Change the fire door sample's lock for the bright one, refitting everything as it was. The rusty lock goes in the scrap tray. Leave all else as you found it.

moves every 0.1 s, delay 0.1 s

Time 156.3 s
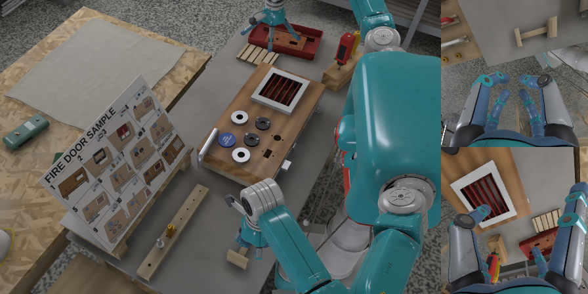C554 R543738539500600500514500599100t500443623i596500609m500557623r410500614e606694572 L521743355500600500498500600027t500520623i520500623m500480623r481500623e561701295

B500500487
B499500472
R502499501 L501499501 B498499458
B498498447
L499499501 B498497438
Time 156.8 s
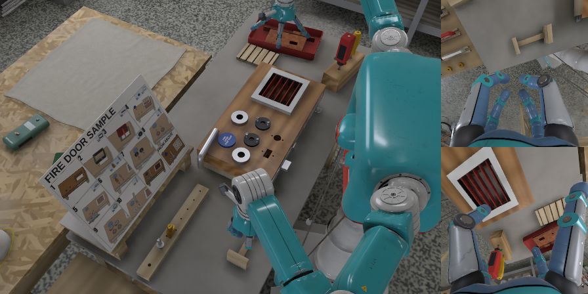C554 R556738545500600500524500597100t500443623i596500609m500557623r410500614e622694572 L515743365500600500509500600027t500520623i520500623m500480623r481500623e547701301

R500499500 B498496430
B499494426
R501499500 B499492426
B498490430
B497488435
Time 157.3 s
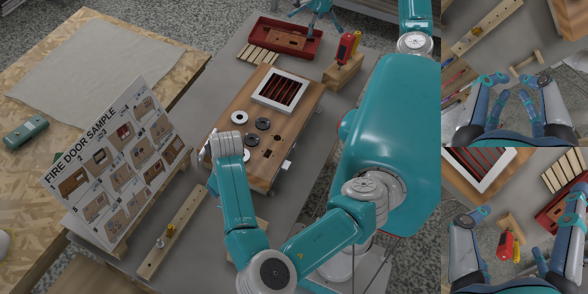C554 R591739557500600500551500586100t500443623i596500609m500557623r410500614e659694564 L500743395500600500537500593027t500520623i520500623m500480623r481500623e516701323

B498485443
B498483454
B498482468
R500498499 B499481480
L502498498
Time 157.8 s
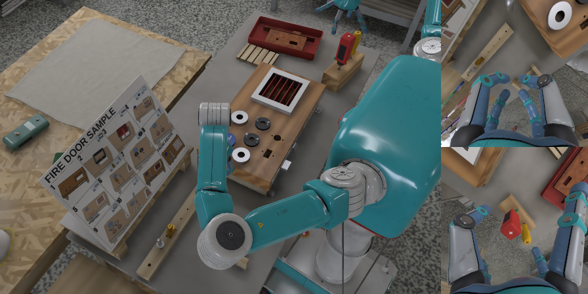C554 R607739558500600500561500579100t500443623i596500609m500557623r410500614e679694556 L497743409500600500548500588027t500520623i520500623m500480623r481500623e502701338

hold
hold
R500499500 L500499499
R499499500
hold
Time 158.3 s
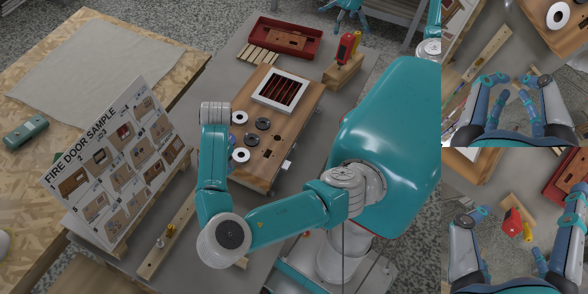C554 R607739558500600500561500579100t500443623i596500609m500557623r410500614e679694556 L498743409500600500548500588027t500520623i520500623m500480623r481500623e502701337

hold
hold
hold
hold
L496503496 B500500500
